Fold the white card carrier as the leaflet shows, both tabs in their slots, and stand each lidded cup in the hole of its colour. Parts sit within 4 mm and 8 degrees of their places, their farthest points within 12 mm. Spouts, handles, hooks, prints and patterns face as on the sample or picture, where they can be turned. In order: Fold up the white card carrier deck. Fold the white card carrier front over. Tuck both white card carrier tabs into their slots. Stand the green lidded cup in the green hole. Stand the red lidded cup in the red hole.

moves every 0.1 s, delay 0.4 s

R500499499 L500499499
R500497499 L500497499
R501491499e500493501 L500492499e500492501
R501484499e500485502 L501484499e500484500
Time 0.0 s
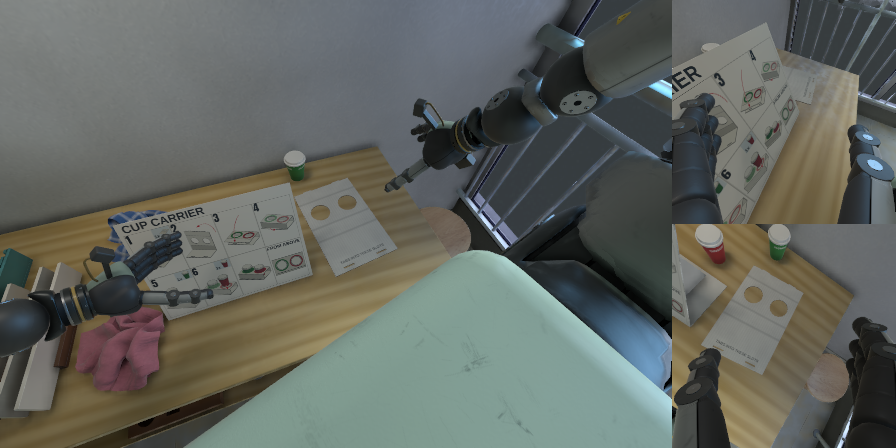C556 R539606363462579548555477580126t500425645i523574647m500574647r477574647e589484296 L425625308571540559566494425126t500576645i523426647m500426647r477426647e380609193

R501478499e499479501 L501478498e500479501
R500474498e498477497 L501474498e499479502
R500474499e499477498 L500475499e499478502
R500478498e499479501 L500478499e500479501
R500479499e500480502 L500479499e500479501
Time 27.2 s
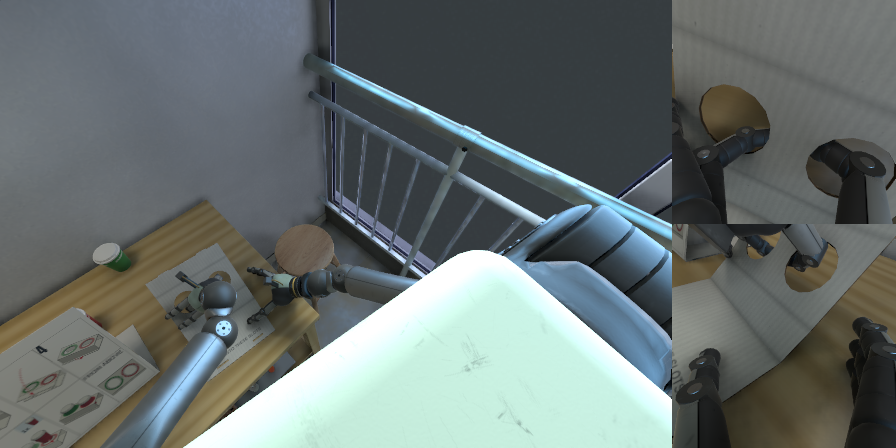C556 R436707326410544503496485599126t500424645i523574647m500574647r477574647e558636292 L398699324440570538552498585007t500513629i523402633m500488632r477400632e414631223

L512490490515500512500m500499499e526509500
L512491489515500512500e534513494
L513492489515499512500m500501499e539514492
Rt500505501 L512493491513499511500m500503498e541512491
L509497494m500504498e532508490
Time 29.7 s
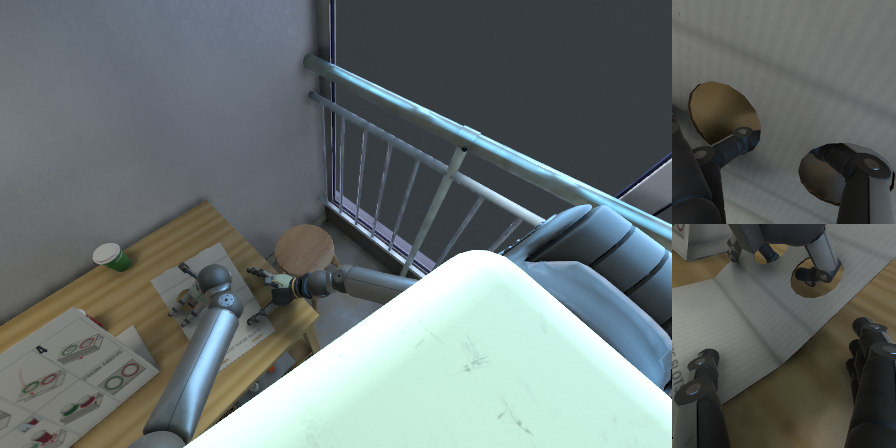C556 R436707325410544503496485599126t500423645i523574647m500574647r477574647e558636291 L398705327453585522552507585013t500517629i523397629m500486630r477397629e432634231

Le488498497
L500500500502501501500
L501500501505502503500
Rt500509503 L502499502508502506500
L502498501511501509500r500499500
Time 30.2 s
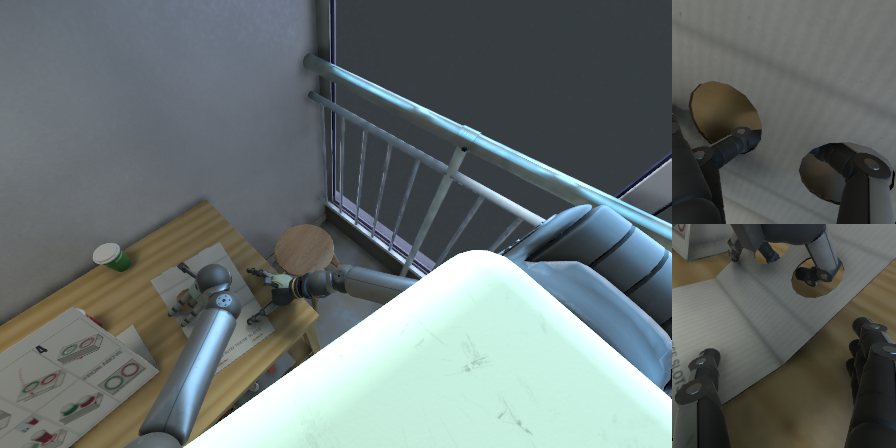C556 R436707325410544503496485599126t500424645i523574647m500574647r477574647e558636292 L398705327453585522552507585014t500517629i523397629m500485630r477397629e428634231

L502497499513500510500
L502497497514500511500
L502498496515500511500r500505504
L503499495515500511500m500503499r500506506
L504500494515500511500e507503494
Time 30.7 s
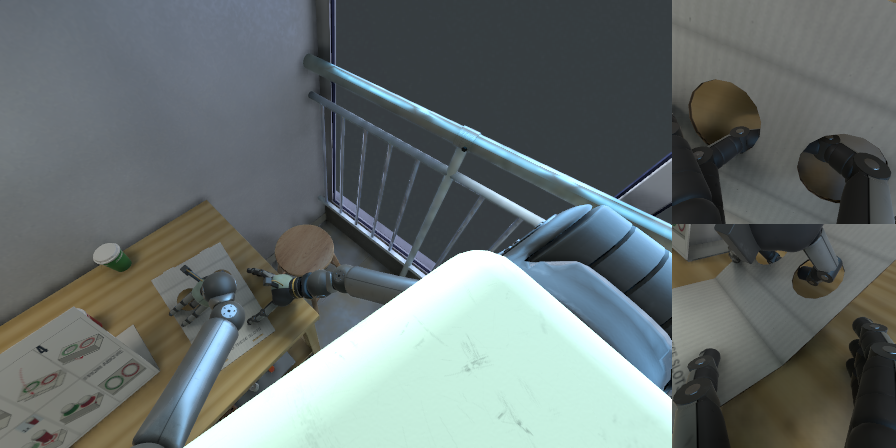C556 R436707325410544503496485599126t500424645i523574647m500574647r477574647e558636292 L398704328445576534554502584016t500517629i523397629m500483631r477394626e428635226

L505501493516500511500m500503498r500506506e509503496
L505502492516500510500m500504497r500510509
L505503492516500509500m500505496r500510509
L505504492516501508500m500505495r500509508
L506504494514501506500r500510508
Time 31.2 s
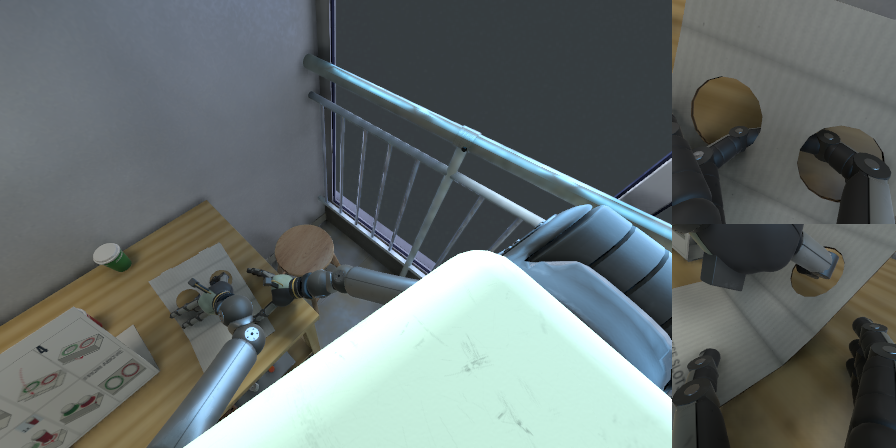C556 R436707325410544503496485599126t500424645i523574647m500574647r477574647e557636292 L399701327430552550554493584017t500517628i523397629m500482633r477392624e431636224

L506506495511500505500r500510508
L505509496510500504500m500502496r500510508
L505509497509501503500r500503502
Lr500502501
L503501500t500503500m500498498r500501500
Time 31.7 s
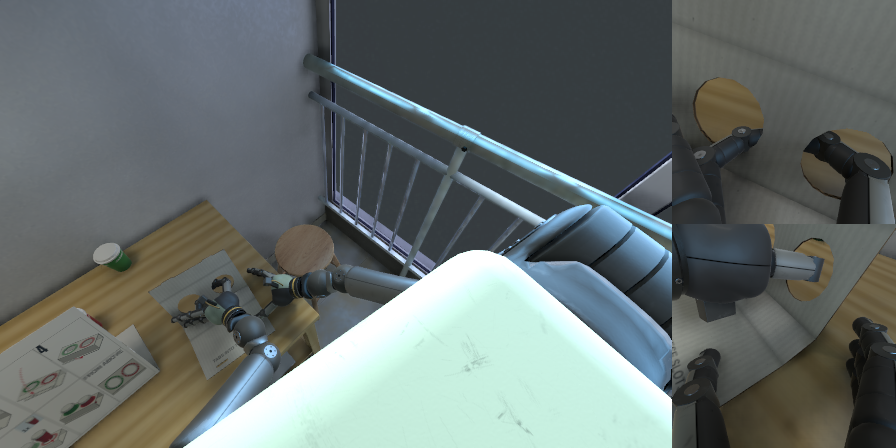C556 R436707325410544503496485599126t500425645i523574647m500574647r477574647e558636292 L400700325424527558557485581014t500517629i523397629m500486631r477399631e440637228

L503494500t500506500m500493498r500501499
L503489499t500509501m500489499r500500499
L503487497502500497500t500511501m500485500
L503486496500500497500t500512501m500483500r500504502
L504486494499500498500t500512504m500481504r500503501e484502486
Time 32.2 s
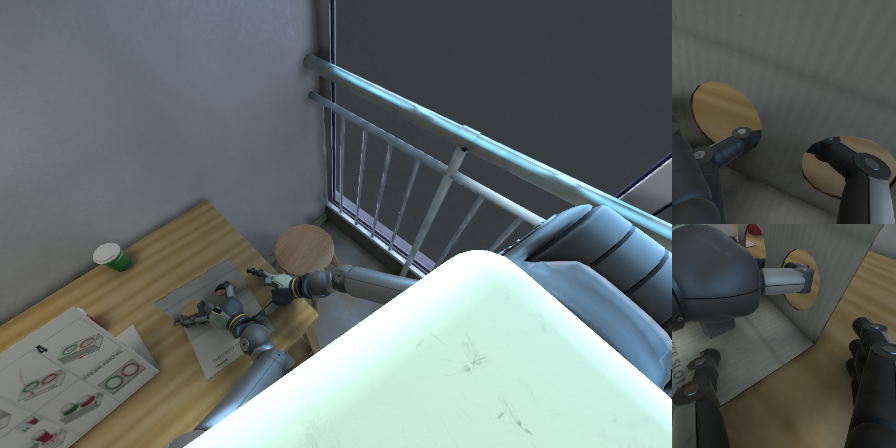C556 R436707325410544503496485599126t500425645i523574647m500574647r477574647e558636292 L401701324423519561558483580015t500518629i523397629m500485629r477401632e444636230

L504489493499501498500t500510505m500484506r500501500e486501486
L505492491500503498500m500495506r500498500e488502481
L506495489501505499500t500503502m500503504r500497499e490504476
L507496488502507500500m500506502e489503473
L507497489502507500500m500505501r500497498
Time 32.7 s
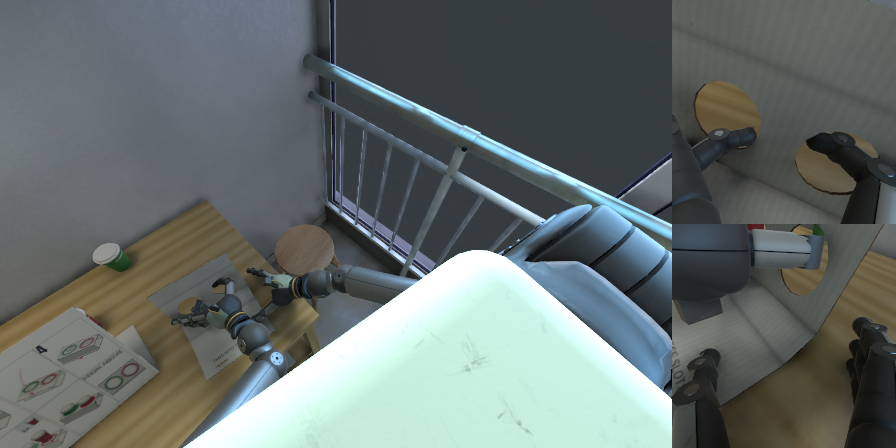C556 R436707325410544503496485599126t500424645i523574647m500574647r477574647e557636292 L403694322424522561558481579054t500533631i523397629m500462631r477403632e436638221

L503499494502504500500
hold
Rt500508504 Lt500501500
hold
L499500500
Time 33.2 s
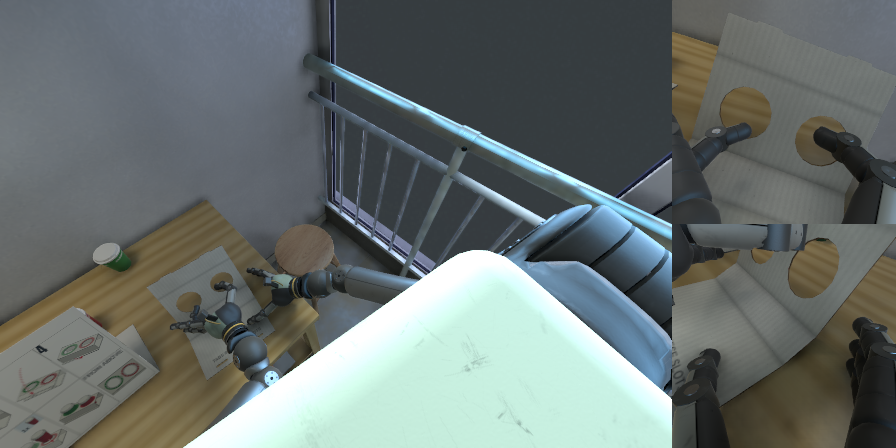C556 R436707325410544503496485599126t500424645i523574647m500574647r477574647e558636292 L407691317431522569565479573057t500538635i523397629m500463636r477398630e431639211

hold
Lt500504504i500503503m500497503r500503503
Rt500508503 Lt500514509i500510508m500486508r500510508
Lt500524511i500520514m500476510r500520514
Rt500507502 Lt500530507i500525514m500470507r500524514
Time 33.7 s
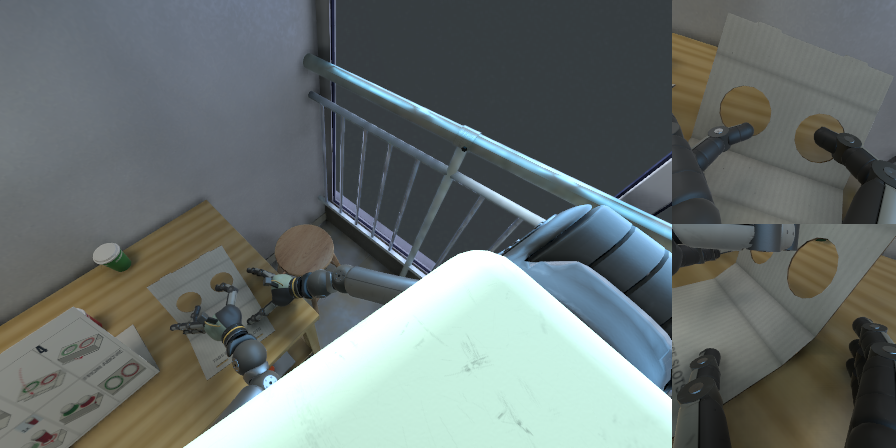C556 R436707325410544503496485599126t500424645i523574647m500574647r477574647e558636292 L407691317431521569566479572057t500538635i523397629m500464637r477397629e431639211

Li500519510m500481503r500519510
Li500511505
Lt500505500m500495499
Lt500504499
hold
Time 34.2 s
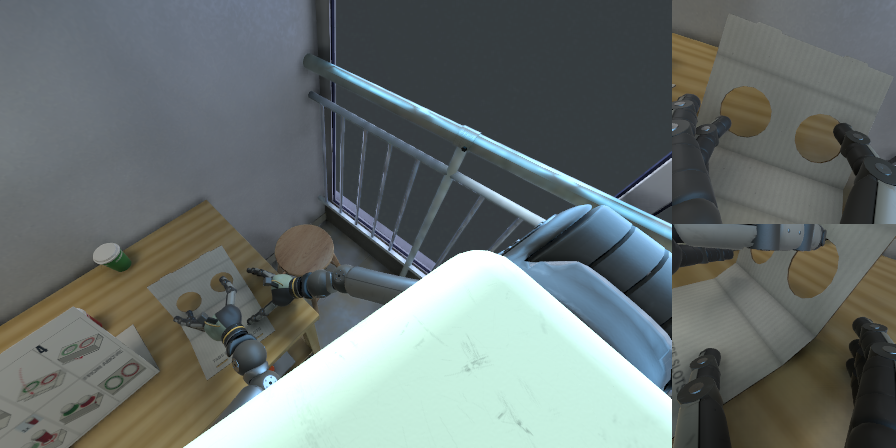C556 R436707325410544503496485599126t500424645i523574647m500574647r477574647e558636292 L407691317431521569566479572120t500569646i523422645m500431647r477421645e431639211

L498497500497502502500
L497493500494504505500
L495486499490507510500
L493480499486510515500
L490474500481513518500
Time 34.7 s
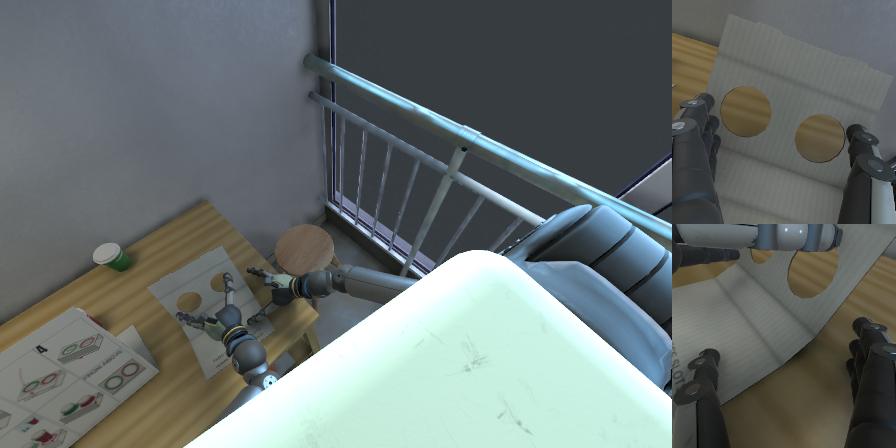C556 R436707325410544503496485599126t500424645i523574647m500574647r477574647e557636292 L407690317431521569567481572126t500575645i523426647m500427647r477425647e430639210

L490471502478514518500e457485491
L490469506476514516500e456481496
L491468510474513514500
L491467514472512512500
L492466516470512511500
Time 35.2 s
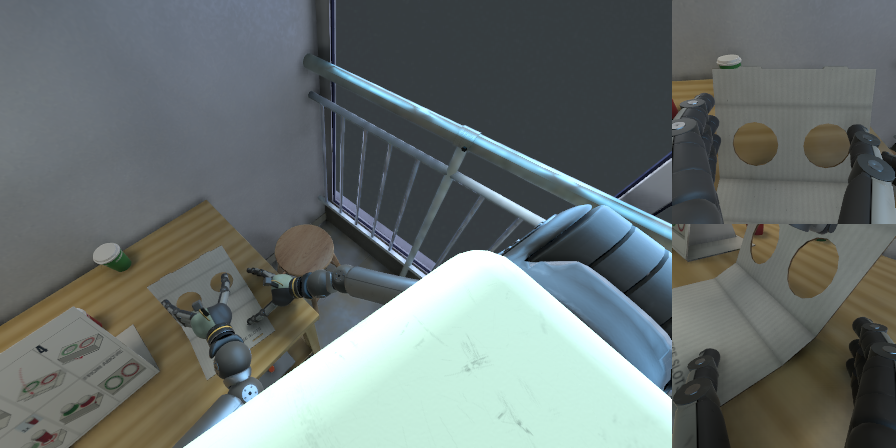C556 R436707325410544503496485599126t500424645i523574647m500574647r477574647e558636292 L404679317439525575579520557126t500575645i523426647m500427646r477425647e413634205

L492467517470513510500e473480520
L491469518471513509500
L491475519474513507500e498497513
L491481519476513504500e523516506
L491487519478513501500
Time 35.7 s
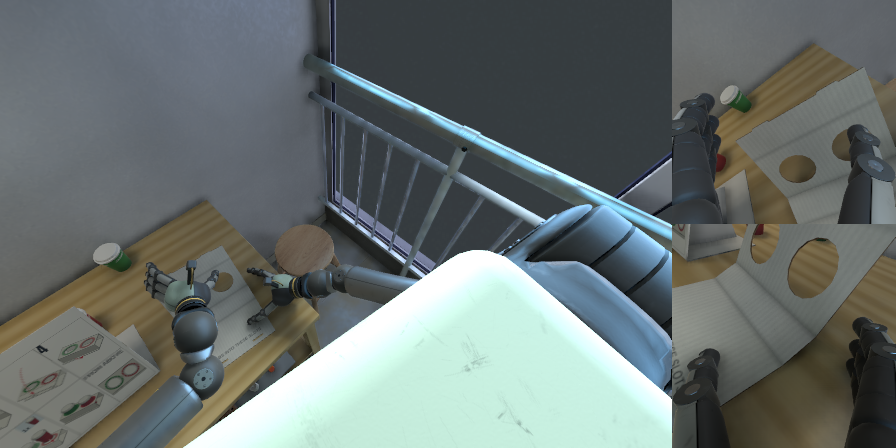C556 R436707325410544503496485599126t500424645i523574647m500574647r477574647e558636292 L400662325448551568579559516126t500575645i523426647m500427646r477425647e396624210

L488489523478515500500
L486492526477516499500
Rt500508503 L484500529477515498500
L482508531479514496500
L480517532482513494500
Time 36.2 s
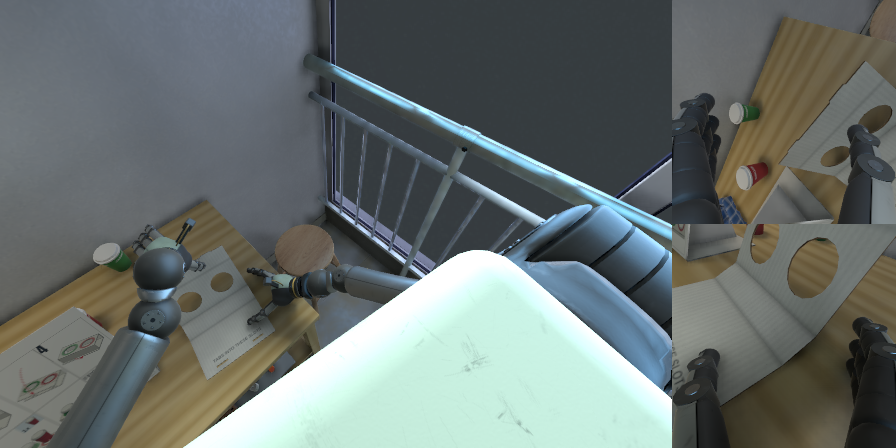C556 R436707325410544503496485599126t500424645i523574647m500574647r477574647e558636292 L395652335459575552573561469126t500575645i523426647m500427646r477425647e409630219

L479524531485511494500
L480527528488508494500
L482526524490507494500
L488524515492505495500
L495524504494502496500
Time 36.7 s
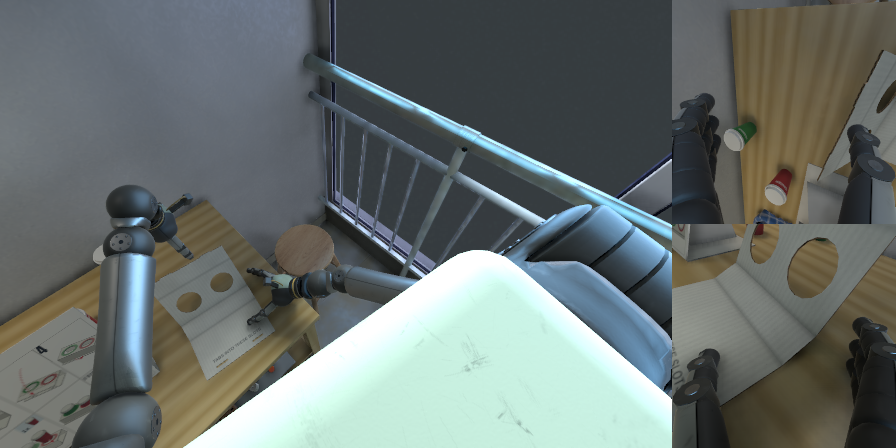C556 R436707325410544503496485599126t500424645i523574647m500574647r477574647e558636291 L386659351477593528564536432126t500575645i523426647m500427646r477425647e422622249

Rt500509504 L501523495496501497500
L505519490497500498500
L510507484498500498500
L515494478
L520486472
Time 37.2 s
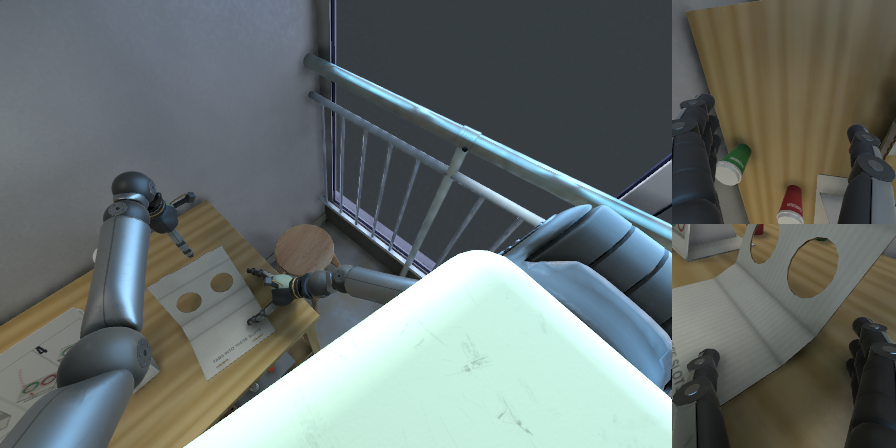C556 R436707325410544503496485599126t500424645i523574647m500574647r477574647e558636291 L383673357489598515560519422126t500575645i523426647m500427646r477425647e419609263

L523483469
Rt500508503 L524485467500499500500
L525488466500499501500
L526493466
L527498466499500499500
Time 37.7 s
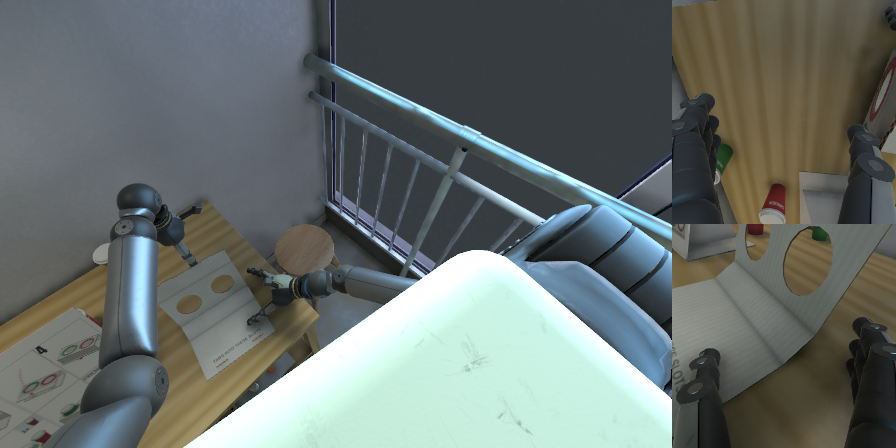C556 R436707325410544503496485599126t500424645i523574647m500574647r477574647e558636291 L393670345490599513560517422126t500575645i523426647m500427646r477425647e426622252

L525505466498500498500
Rt500507502 L525510466497500498500t500501500
L525513467497500497500
L525514467497500497500
L523518470495500496500
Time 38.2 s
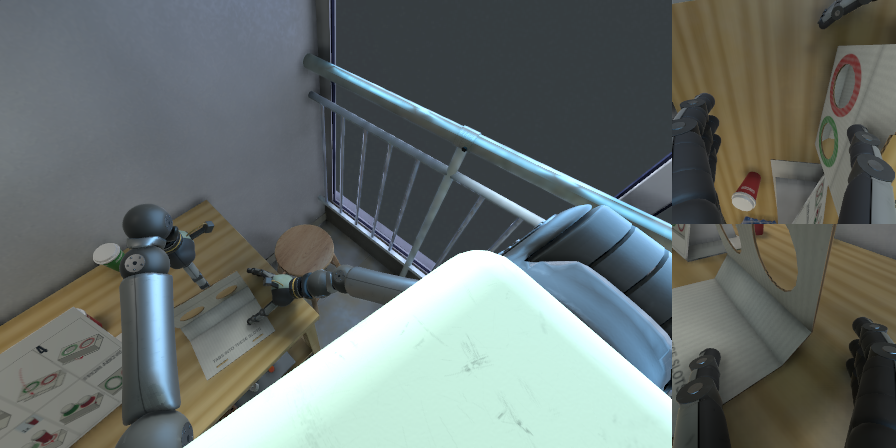C556 R436707325410544503496485599126t500424645i523574647m500574647r477574647e558636292 L407667327490599513561517422126t500575645i523426647m500427646r477425647e434633235

L520525473493500495500t500502499
L516531478491500493500
L514535481490500492500
L512534485490500492500t500502499
Rt500508503 L508532488491500493500t500502499
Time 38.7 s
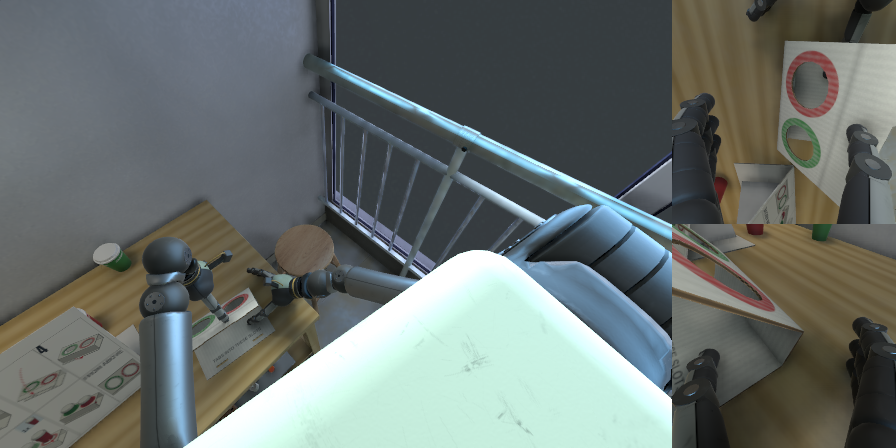C556 R436707325410544503496485599126t500424645i523574647m500574647r477574647e557636292 L420676310496600505561507421126t500575646i523426647m500427646r477425647e442638222

L506527492493500495500
L505523492494500496500
L505515492497500497500
Rt500508504 L506507491
L505503493t500499500
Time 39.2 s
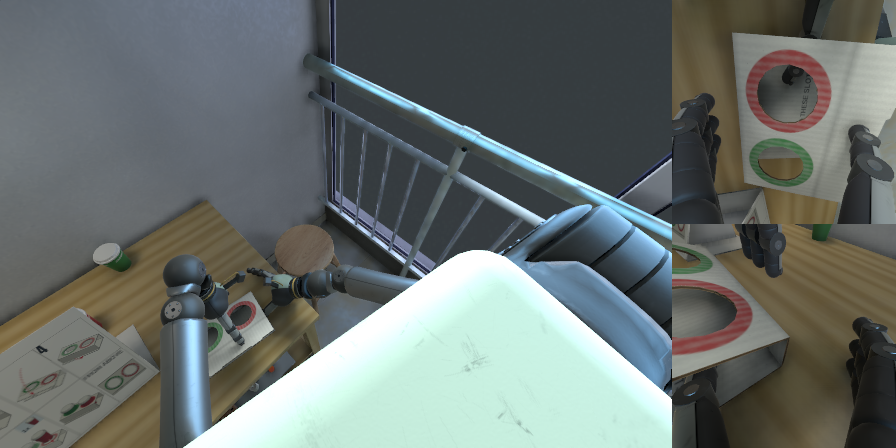C556 R436707325410544503496485599126t500424644i523574647m500574647r477574647e557636292 L426693302509599488561485422126t500577644i523426647m500427646r477425647e447638223

Rt500509504 L502501496
hold
Lt500499501
Rt500508503
hold
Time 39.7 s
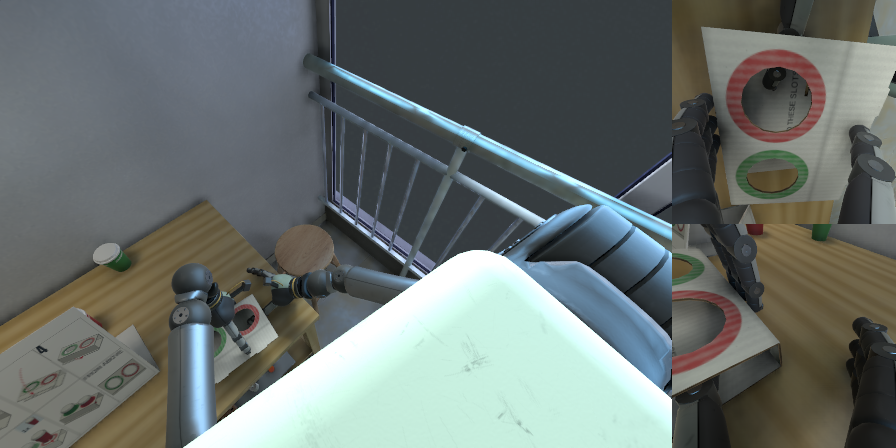C556 R436707325410544503496485599126t500424645i523574647m500574647r477574647e557636292 L429697298512598485560481422126t500577644i523426647m500426646r477425647e449639221

hold
L498501500t500498501
Rt500507502 L497502500
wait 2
L499500495500500500500
L500499492
R503514500509501495500 L500500493
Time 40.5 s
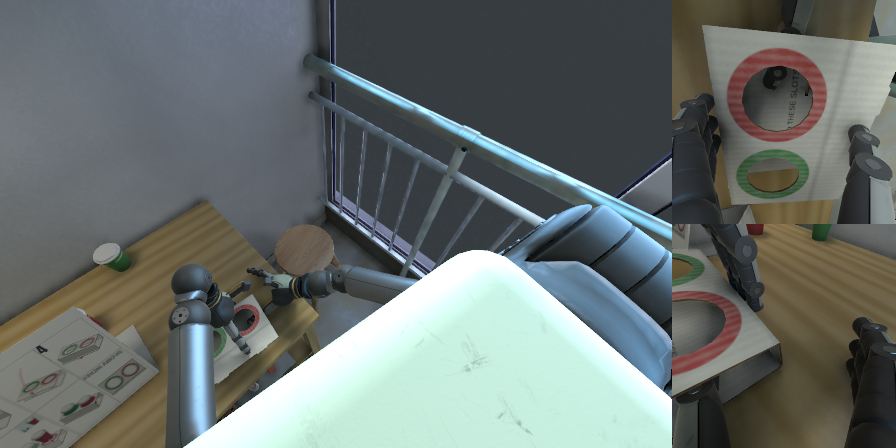C556 R436707325410544503496485599126t500424645i523574647m500574647r477574647e557636292 L428698298512598485560481423126t500576645i523426647m500426646r477425647e448639221

R502513500509501493500 L499501497r500501500
R502512500509501492500 L499502499501500501500m500501501
R502512500509500491500t500508503 L499502499502500501500
R502511500508500491500 L499502500503500502500t500498500r500501500
R503511501508501492500 L499502500503500503500
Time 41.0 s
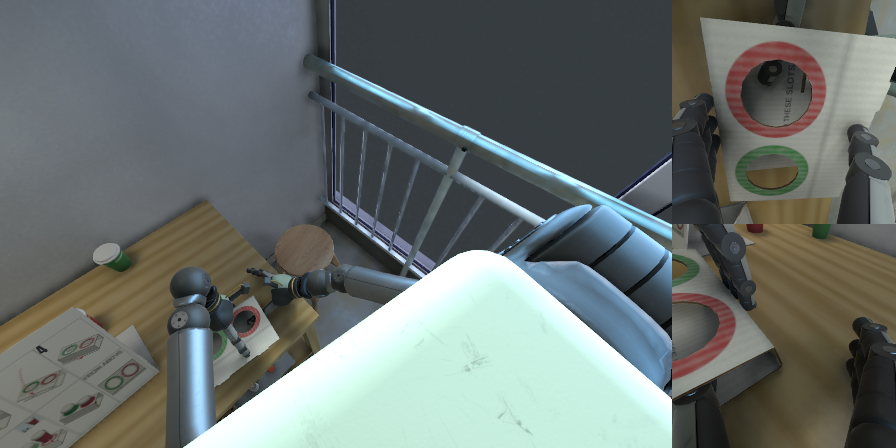C556 R436707325412547503495485599126t500424644i523574647m500574647r477574647e558636292 L429697296512598485560481423126t500576645i523425646m500425646r477425646e449639219

L499504499504500504500t500498500
L500506499506500504500
Rt500509504 L500507499506500504500
L499507500505500503500t500496502
R503511499t500510504 L498508502504500503500
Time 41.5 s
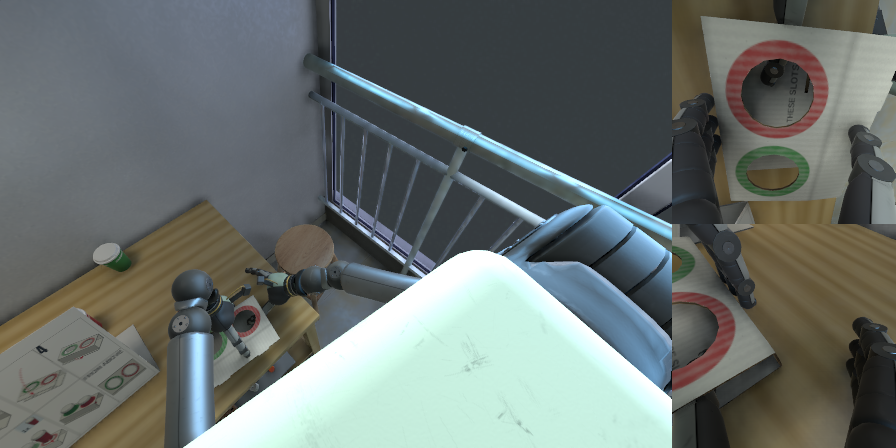C556 R435707325416554503494485599126t500423644i523574647m500574647r477574647e558636292 L428698296508599490561487422126t500577644i523426647m500426647r477426646e448640216

L497508502504500503500t500494503
L497508502504500503500
L497507503505500504500t500491504
L496507504t500489505
L496506504504500503500t500488506
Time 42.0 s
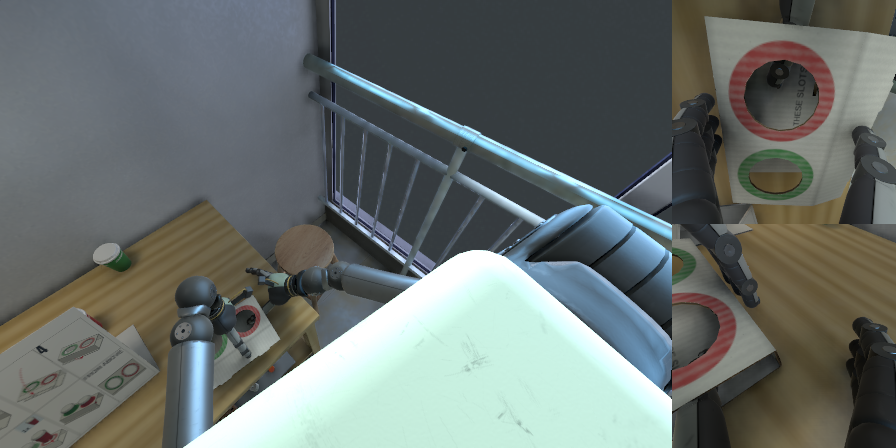C556 R435707325415552503495486599126t500423645i523574647m500574647r477574647e557636292 L427700298504600495561494421126t500580642i523426647m500426647r477426646e447640213

L497506503505500503500t500486506
L498506501505500503500t500484507
L498506501505500504500t500483507
L497506503506500505500t500488505i500502500m500501500r500502500
L496506503t500494503i500506500m500505500r500506500
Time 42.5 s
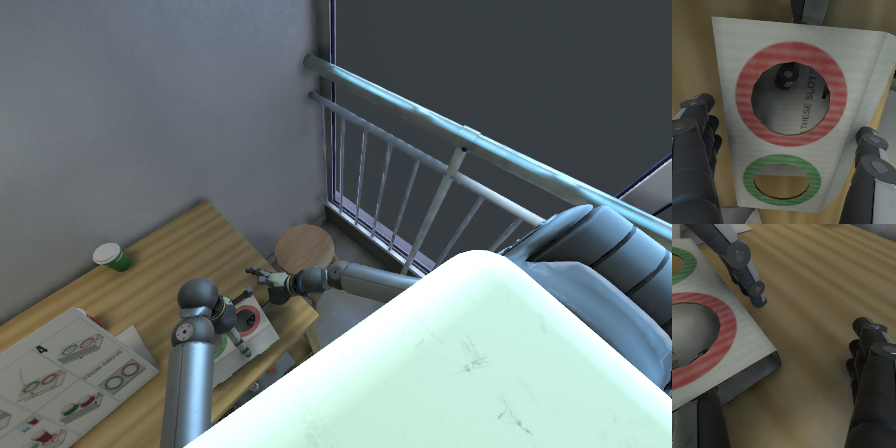C556 R435707325415552503494486599126t500423645i523574647m500574647r477574647e557636292 L426702299501600499561498421126t500582642i523426647m500426647r477426646e445640212

L496505503505499503500t500495502i500508500m500508500r500509500
Lt500495503i500510500m500510500r500510500
Li500509500m500510500r500505500
Rt500511504 L499503500503500502500t500492504i500504500m500503499r500505500
Li500503500m500503500
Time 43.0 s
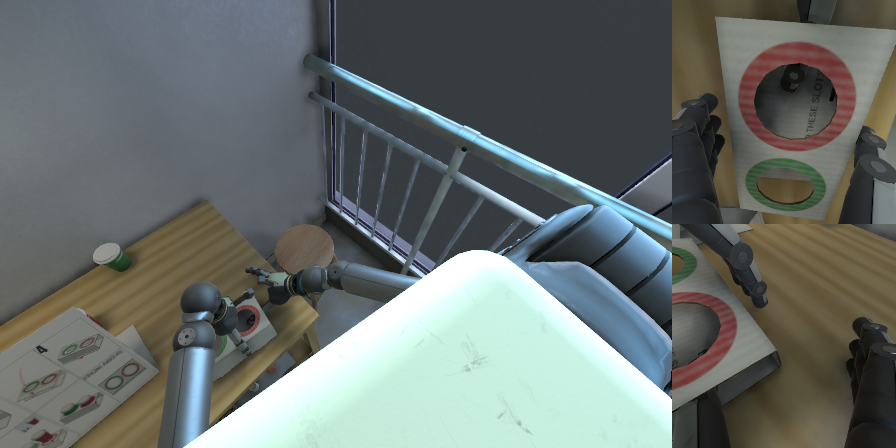C556 R435707325415553503494486599126t500423645i523574647m500574647r477574647e557636293 L426703300497600503561504421126t500583641i523432647m500432647r477433647e443640210

L499503499t500485506i500501500m500499500
Lt500485506m500500501
L500503499t500486506
Lm500501500
L499502499
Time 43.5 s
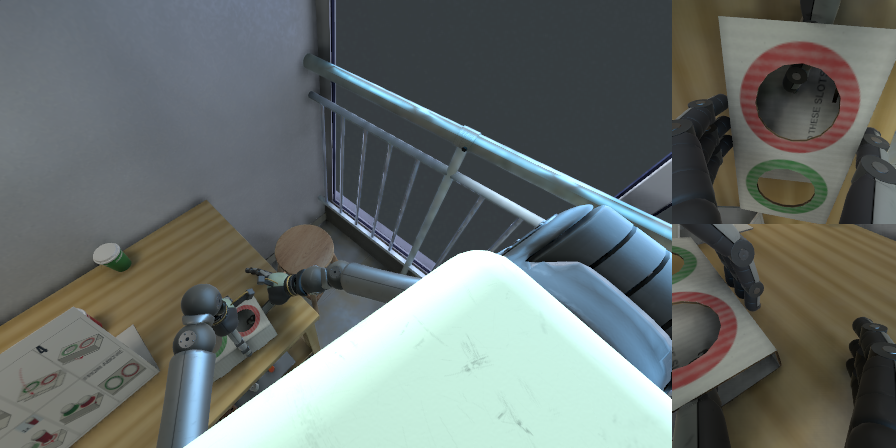C556 R435707325415553503494486599126t500423645i523574647m500574647r477574647e557636293 L426703300496600505561506421126t500584641i523440647m500440647r477441647e443640209

L500502499501500501500r500502501
L500502499i500502501
L500501499500500500500i500503501m500502500r500504501
L500501499t500489505i500504501m500503501r500505501
L500501499500500500500t500489505i500505501m500504501r500506501
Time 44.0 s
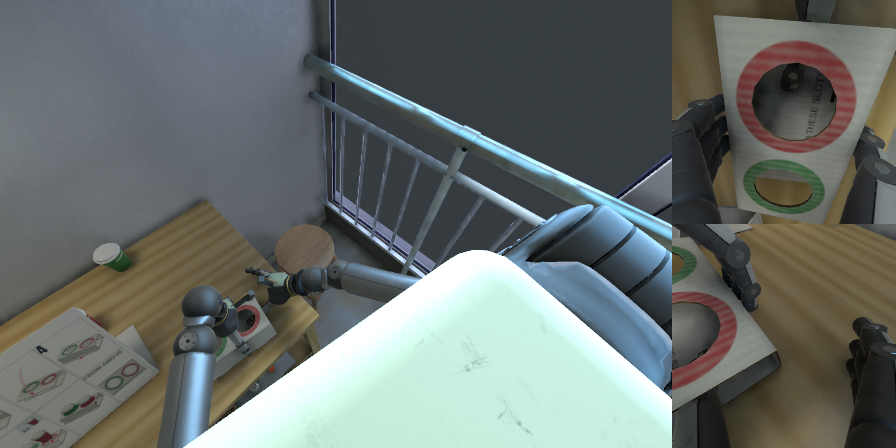C556 R435707325415553503494486599126t500423645i523574647m500574647r477574647e557636292 L426703299496600505561506421123t500580643i523439647m500439647r477439647e443641208

hold
Rt500511504 Lt500488505i500506501m500505501r500507501
hold
Lt500486505i500507501m500507501r500508501
hold
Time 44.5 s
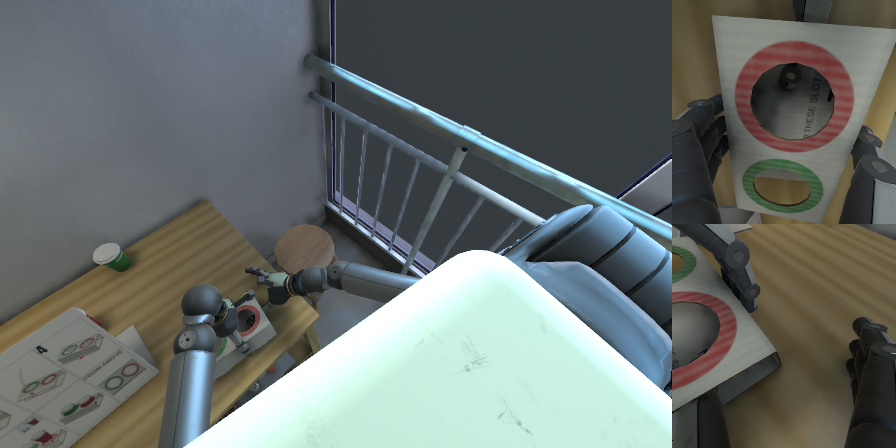C556 R435707325416553503494486599126t500423645i523574647m500574647r477574647e558636292 L427703299497600503562504421122t500579644i523439647m500439647r477439647e444640209

Lt500485505i500508501m500508501r500509501
hold
Lt500485505i500510501m500509501r500511501
Lt500484506r500511502
Lt500484506i500511502m500510502r500512502
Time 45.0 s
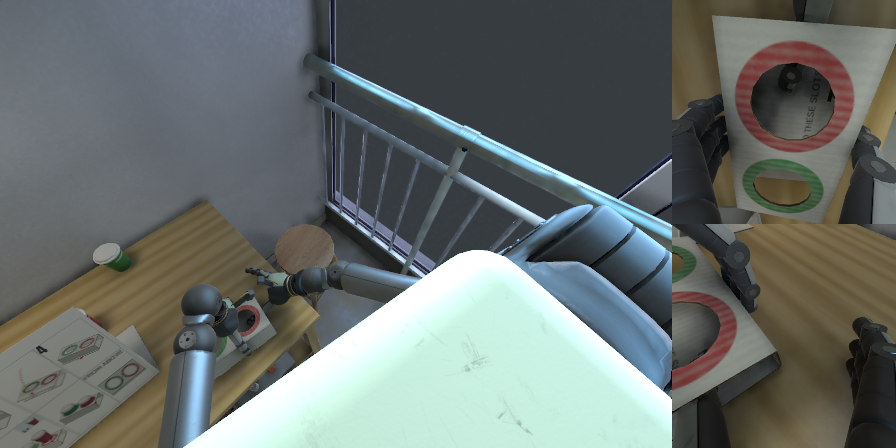C556 R435707325416553503494485599126t500423645i523574647m500574647r477574647e558636292 L427703299497600503562504421120t500577644i523439647m500439647r477439647e444640208

hold
Lt500487504i500508501m500508501r500509501
L499502500501500501500t500496501i500503500m500503500r500503500
L498503501502500501500t500501500i500499500m500499500r500499500
L497503502503500502500
Rt500512503 L497503503503500502500i500498500m500498500r500498500
L496503504503500502500
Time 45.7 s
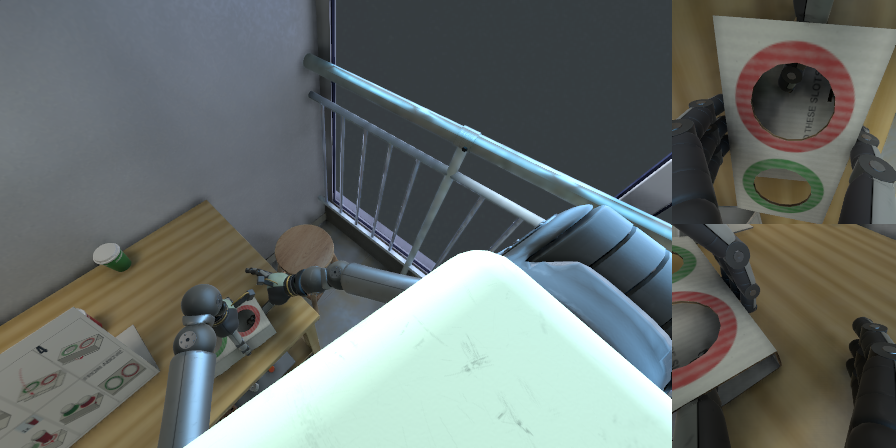C556 R435707325416554503494485599126t500423645i523574647m500574647r477574647e558636292 L427703299497600504562505421119t500576644i523440647m500440647r477440647e444640208

Lt500492504i500497500m500497500r500497500
Rt500512504 Lt500489505i500493500m500492500r500493500
Lt500487506i500493500r500490500
Rt500513504 L498502502t500485506i500493500m500492499r500494500
Lt500484507i500494500r500495500
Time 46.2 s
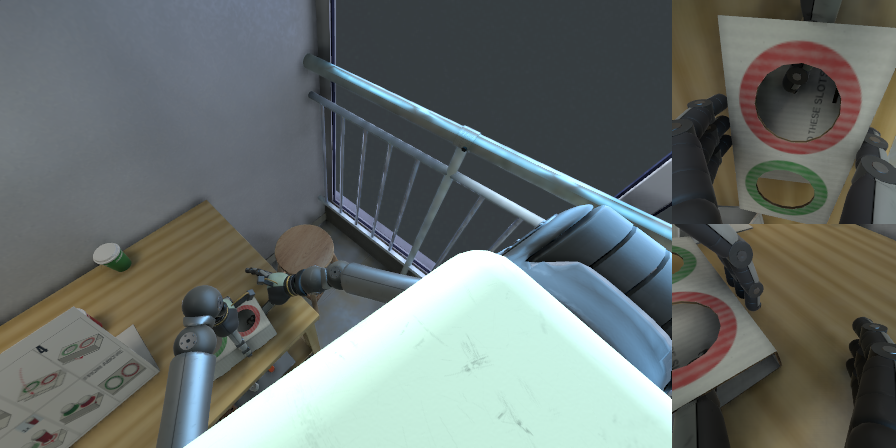C556 R435707326415553503494486599126t500423644i523574647m500574647r477574647e557636293 L426703300495600506561508421126t500585640i523438647m500438647r477438647e442640208

Lt500484507
Rt500512504 Lt500485507
Lt500490504i500502500m500502500r500502500
Lt500495502i500505500m500506500r500506500
Rt500511504 Lt500497501i500508500m500509500r500509500
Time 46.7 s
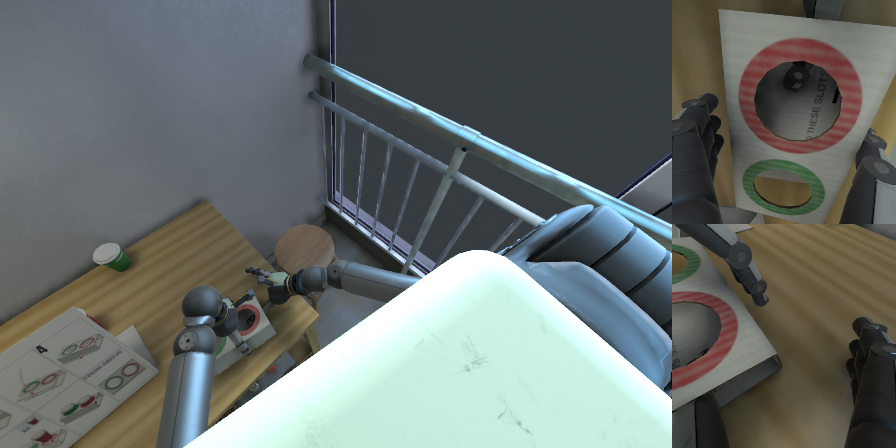C556 R435707326415553503494486599126t500424644i523574647m500574647r477574647e557636293 L425703300495600506561508421126t500580643i523427647m500427647r477427647e442640208

Li500509500m500510500r500510500
Lt500496502i500510500m500509500r500510500
Li500503499m500504499r500504499
Li500503500m500503500r500499500
Rt500510504 Lt500493503i500499499m500501500r500500501
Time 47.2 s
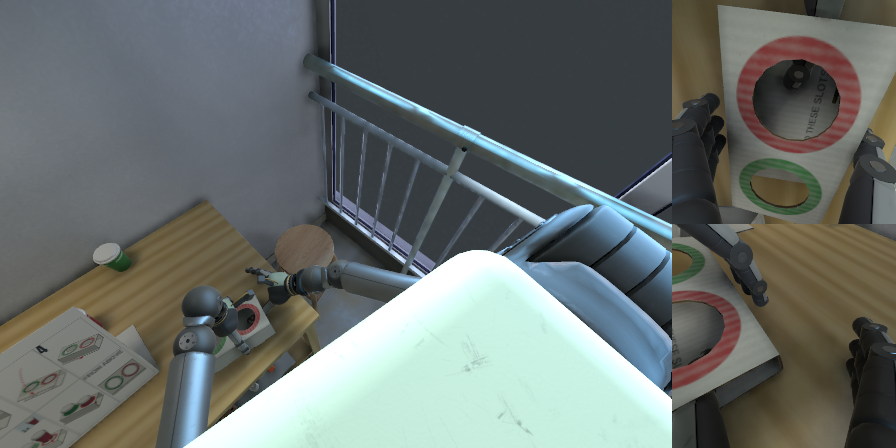C556 R435707325415553502494485599126t500425645i523574647m500574647r477574647e557636293 L425703300495600506561508421126t500580643i523433647m500435647r477434647e442640208

Lt500484507i500504501m500505501r500505501
Lt500475508i500508501m500510501r500511501
Rt500509503 Lt500469509i500512502m500514502r500514501
Lm500515502r500514501
Li500513501m500517501r500516501
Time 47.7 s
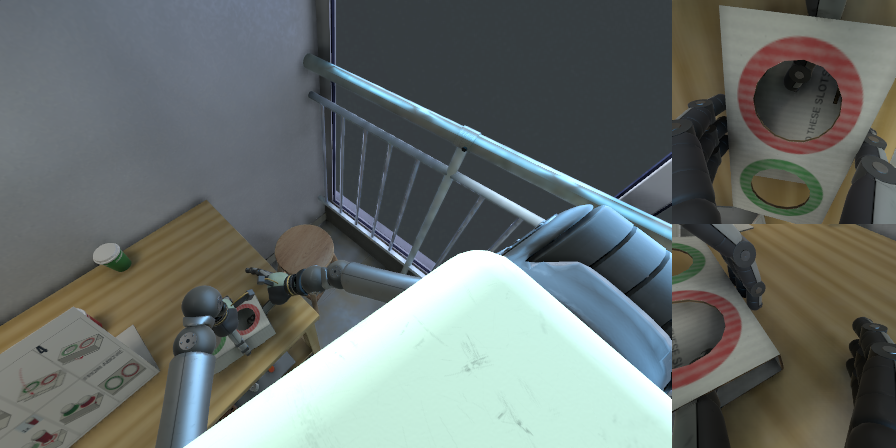C556 R435707325415553503494485599126t500426646i523574647m500574647r477574647e558636293 L425703300495600506561508421124t500581642i523440647m500440646r477438647e442640208

Rt500509503 Lt500477506m500518502r500517502
Rt500509503 Li500514501
Rt500508503
hold
L501501498
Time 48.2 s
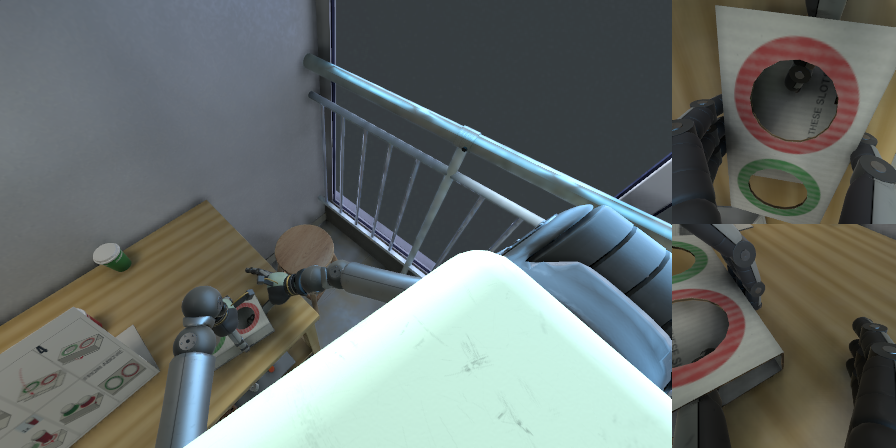C556 R436707325416554503494485599126t500425645i523574647m500574647r477574647e558636293 L425703301495600507561509421114t500572646i523441647m500440647r477439647e442640208

L502501497t500479505r500518501
Rt500508503 L502501496499500500500
L503500495
Rt500507502 L503500495498500499500
L504499495498500498500
hold
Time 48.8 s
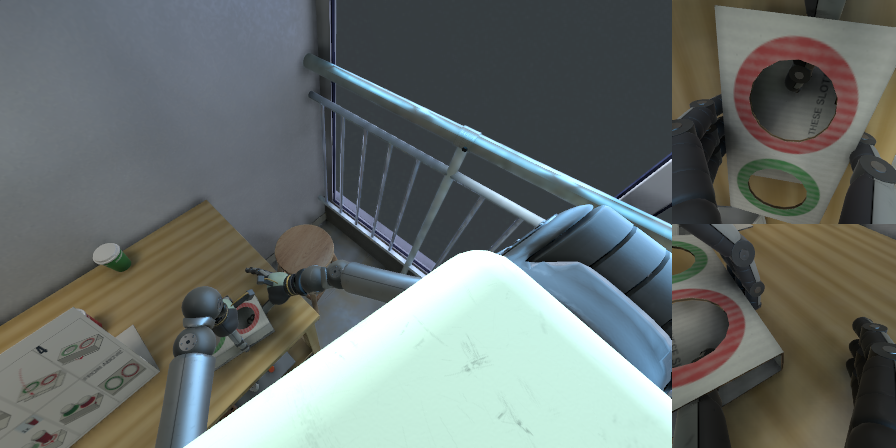C556 R436707325416554503494485599126t500425645i523574647m500574647r477574647e558636292 L425703300495600507561509421114t500571646i523441647m500440647r477438647e442640207

Lt500482505r500520502
L502500497499501500500
hold
hold
L501500499t500483505m500520502
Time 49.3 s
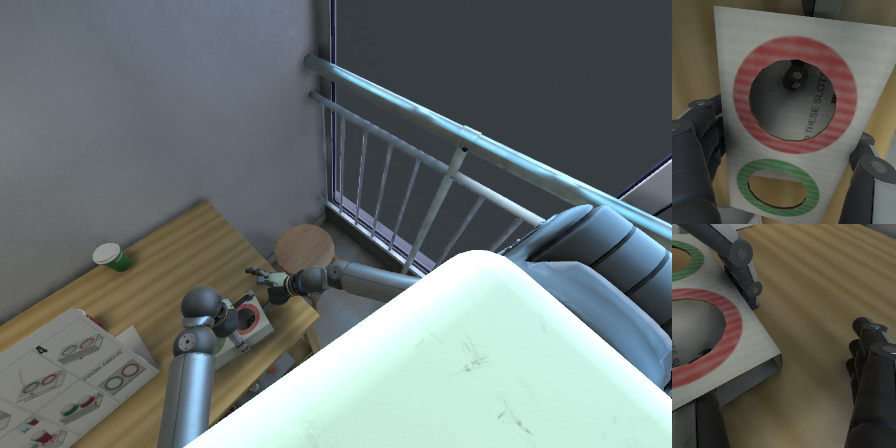C556 R436707325416554503494485599126t500423644i523574647m500574647r477574647e558636292 L426703299496600505562506422114t500570646i523440647m500439647r477438646e444641207

Rt500509504 L499500501
L498500503
L497501504
Rt500510504 L497501504
L497500503t500483505
hold
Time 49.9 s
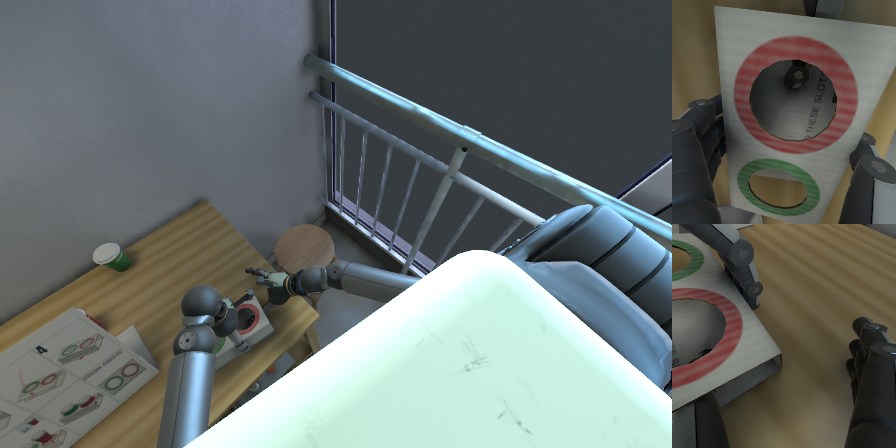C556 R436707325416555503494485599126t500423644i523574647m500574647r477574647e558636292 L426703300496600505562506422114t500572646i523441647m500440647r477439647e443640209

R503512500
hold
hold
R503512500508500499500t500509503
R503513500508500501500 L500501499
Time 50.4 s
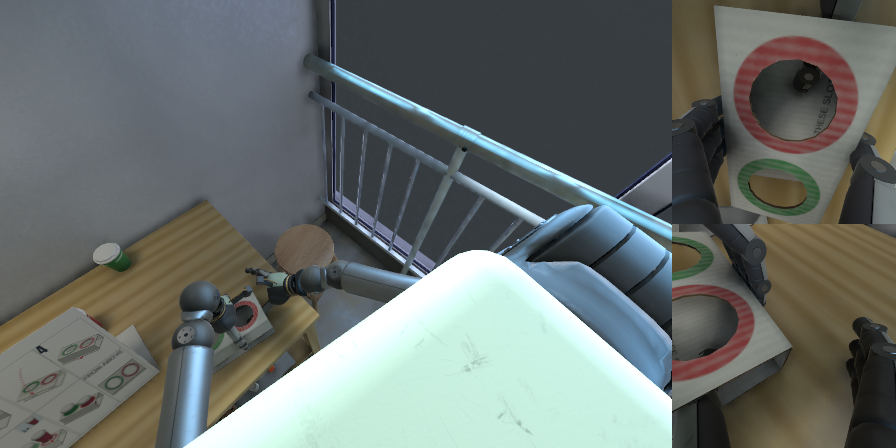C556 R436707325416555503494485599126t500424645i523574647m500574647r477574647e558636292 L424703302496600504562506422113t500572646i523443647m500442647r477441647e443640211

R504514500508501502500 L500501500501501501500t500484505m500517501
R504514500508501503500 L499502501502501502500
R504515500508501504500 L498502501503501502500
R504515500509501504500 L499502501503501502500
R504515500509501503500 L499502501503501502500
R503515500509501501500 L499502500503501502500
